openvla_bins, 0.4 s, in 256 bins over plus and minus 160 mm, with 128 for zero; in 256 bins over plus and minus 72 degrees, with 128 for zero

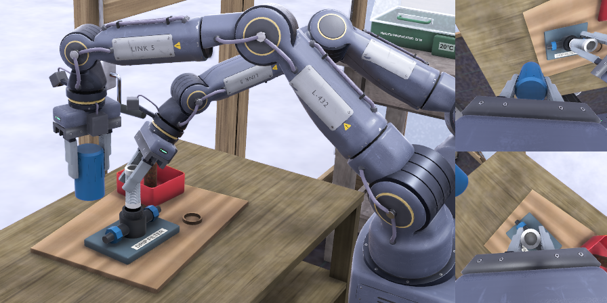R -204 61 1548, -59 79 16, -30 -40 87, 31. L -251 27 1372, -4 91 41, 77 -23 60, 53. Base. Camera 837, 4 -91 -40

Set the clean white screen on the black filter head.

127 130 128 127 127 128 67 128 128 128 128 128 128 109 128 128 128
